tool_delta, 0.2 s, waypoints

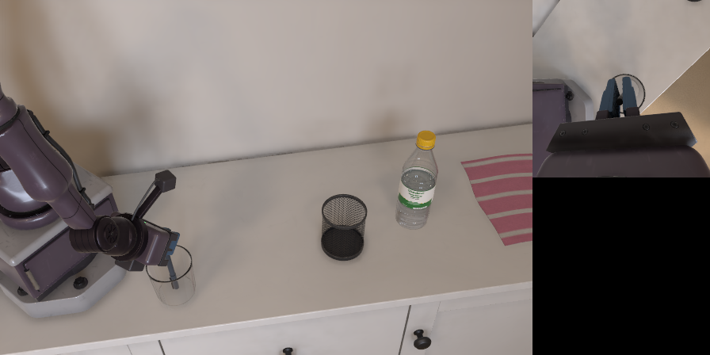R -205 703 583, 33 77 55, 86 0 -51, 9. Camera 1646, -4 70 72, 100 5 0

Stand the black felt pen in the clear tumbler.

R496500505500500500491
